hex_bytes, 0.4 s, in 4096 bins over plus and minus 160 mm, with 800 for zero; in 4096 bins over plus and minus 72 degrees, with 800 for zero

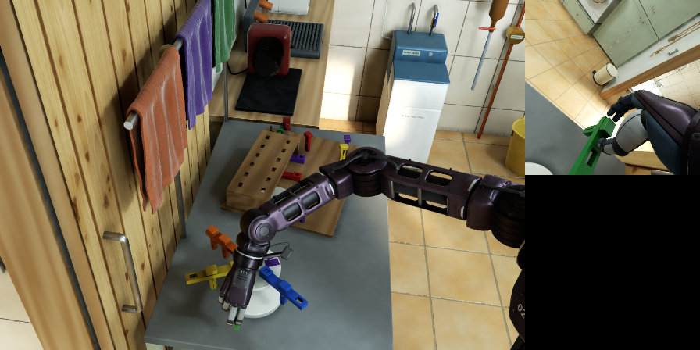R -38 967 682, -19 98 8, -22 4 -98, 37, tips 12 15 104, 20 64 105, 5 64 105, -8 34 54, -18 32 49. Base. Camera 1093, 1 65 76, 100 -2 0

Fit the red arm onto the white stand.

7B87F16D18008008008DC7FE80C8008007F480080080080080280381E7FD7FF80C800800800
